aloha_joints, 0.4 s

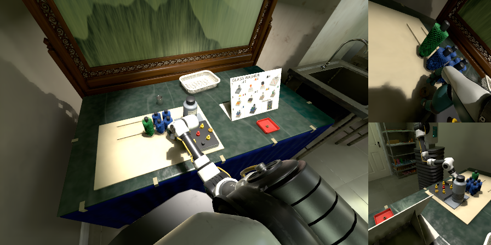R joints 12 8 91 18 -67 -18, 506 -247 49, 0 0 -100, 95 30 0, 43, tips 15 18 124, 24 76 125, 6 76 125, -10 40 66, -21 39 59. Torso joints 396. Base. Head -32 49. Camera 64 -45 745, 55 -34 -76, -52 -85 0
[0.205, 0.133, 1.593, 0.323, -1.171, -0.319, 0.45, 0.015, 0.018, 0.124, 0.024, 0.076, 0.125, 0.006, 0.076, 0.125, -0.010, 0.040, 0.066, -0.021, 0.039, 0.059, 0.396, 0.000, 0.000, 0.000, -0.550, 0.851]

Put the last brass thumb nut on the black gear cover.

[0.203, 0.131, 1.563, 0.323, -1.139, -0.327, 0.36, 0.015, 0.023, 0.124, 0.024, 0.071, 0.125, 0.006, 0.072, 0.125, -0.010, 0.041, 0.065, -0.021, 0.039, 0.059, 0.396, 0.000, 0.000, 0.000, -0.548, 0.850]
